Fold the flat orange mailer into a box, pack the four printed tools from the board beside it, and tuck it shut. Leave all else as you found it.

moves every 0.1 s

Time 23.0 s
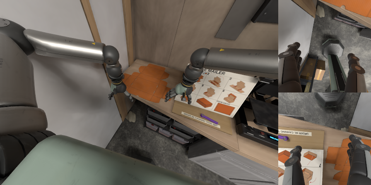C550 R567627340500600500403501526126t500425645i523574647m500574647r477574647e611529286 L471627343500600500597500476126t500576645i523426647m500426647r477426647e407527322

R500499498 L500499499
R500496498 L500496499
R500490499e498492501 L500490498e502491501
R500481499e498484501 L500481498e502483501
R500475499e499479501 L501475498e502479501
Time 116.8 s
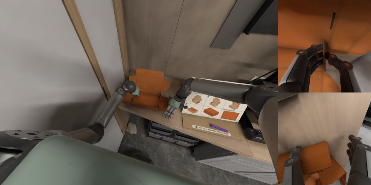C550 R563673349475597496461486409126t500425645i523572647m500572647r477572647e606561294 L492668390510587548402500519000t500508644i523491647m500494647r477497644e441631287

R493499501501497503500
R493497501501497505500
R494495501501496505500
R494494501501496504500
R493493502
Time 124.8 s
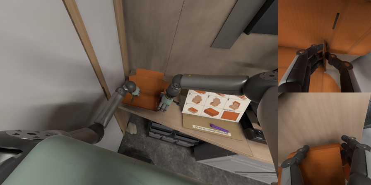C550 R553663355497599517455514412089t500447646i523553648m500554647r477555647e599552298 L492667389510587548402501519000t500508644i523491647m500494647r477497644e442631287

R505500498498488499500
R505500497498487499500r500498500
R505500497498487498500
R504500497499487498500
R502501493500490499500t500499500i500502500m500502500r500502500
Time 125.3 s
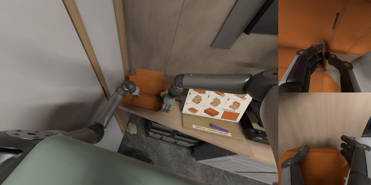C550 R556663353496599514476512404087t500448646i523552648m500553647r477553647e600550297 L492667389510587548402501519000t500508644i523491647m500494647r477497644e442631286

R500502488501494499500t500497499i500502499m500502499
R498502488502499500500t500491499i500506499m500506499r500506499
R496501491502503500500t500488499i500509499m500509499r500508499
R497501495t500486500i500512500m500511500r500511500
R498500498t500483499i500512500m500511500r500511500
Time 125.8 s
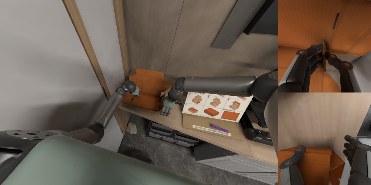C550 R555664348496599516476514404111t500436645i523564647m500564647r477564647e603550296 L492667389510587548402501519000t500508644i523491647m500494647r477497644e442631286

Rt500486498
hold
hold
Rt500498499
hold
hold
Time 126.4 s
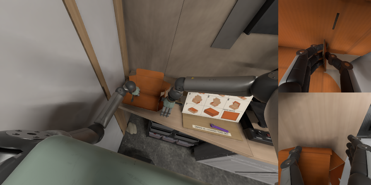C550 R555664349496599516476514404126t500426644i523570647m500569646r477569647e603550296 L492667389510587548402501519000t500508644i523491647m500494647r477497644e442631286

Rt500500501
hold
Rt500501501
hold
R501501500499500500500t500502500
R504503499496502501500
R506507499492504502500
R507510499490506503500t500501500
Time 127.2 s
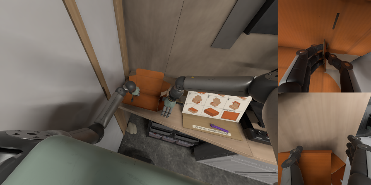C550 R557666348495600508471506404123t500428645i523570647m500569647r477569647e602551297 L492667389510587548402501519000t500508644i523491647m500494647r477497644e442631286

R506512498490507503500
R502508494493507502500
R497504490496508501500t500502501i500499500m500498500r500498500
R494500490497509500500t500503501r500499500
R491498491499510500500t500501500m500499500e499499501
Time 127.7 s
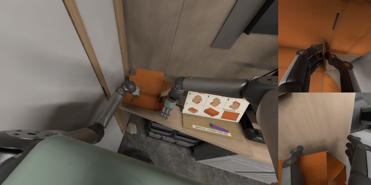C550 R556668344493600499456496410120t500430645i523569647m500567647r477568647e601555297 L492667389510587548402501519000t500508644i523491647m500494647r477497644e442631286

R488497495502511500500m500501500
R488497499504512499500t500497500i500502500m500503500r500503500
R488497502506511499500t500496500i500503500m500504500
R488497502506510499500
R493498501504507499500t500498500m500501500r500501500
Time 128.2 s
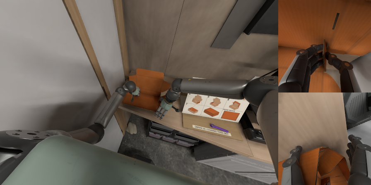C550 R550667344495599509439504421126t500426645i523572647m500572646r477571647e601555297 L492667389510587548402501519000t500508644i523491647m500494647r477497644e442631286

hold
hold
R500500500t500501500
Rt500502500
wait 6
R501499501t500503500i500497500m500497500r500497500
R501498503499501500500t500507502i500497501m500496501r500497501
R501498504t500518505i500492503m500491503r500491503
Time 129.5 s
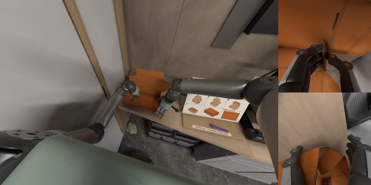C550 R550667345495599509438504422122t500430645i523569647m500569647r477569647e601555297 L492667389510587548402501519000t500508644i523491647m500494647r477497644e442631286

R500498504500501500500t500521505i500490503m500489503r500489503
R500498503500501500500t500528503i500486503m500486503r500486503
R500499503t500530501i500485502m500486502r500485502
R500499504499501500500
R500499504499502500500t500517497i500491500m500491500r500489500
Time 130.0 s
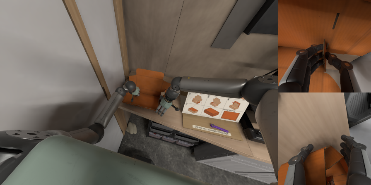C550 R551666347495599509436504423077t500458650i523553651m500553650r477555650e600555297 L492667389510587548402501519000t500508644i523491647m500494647r477497644e442631286

R500498504500502500500t500513496i500492499m500492499r500491499
R500498503500501501500t500511495i500492498m500491498r500490498
R500498504500502501500t500516492i500478494m500477494r500476494
R500498504500502500500t500519491i500481496m500480496r500478497
R501498504500502499500t500507496i500490497m500490497r500487497
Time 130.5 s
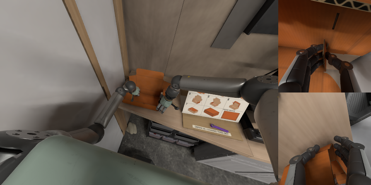C550 R550665349494599509433503425038t500477644i523534647m500533647r477537647e600555298 L492667389510587548402501519000t500508644i523491647m500494647r477497644e442631286

R501498504501502500500t500496501i500497500m500498500r500493499
R500498504502502500500t500482504i500505501m500507501r500500499
R499498504502503500500t500487504i500501501m500502501r500496500
R499498505503503500500t500486502i500503500m500504500r500499500
R499499505503502499500t500486501i500505500m500505500r500502500
